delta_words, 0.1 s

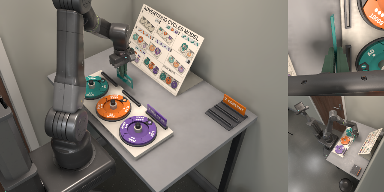R -100 948 1171, 1 100 0, -77 0 -64, 4. Base. Camera 1040, 0 68 73, 100 0 0

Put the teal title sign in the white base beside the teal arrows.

R left 47 away 27 tipaway 0 close 4 B500500500
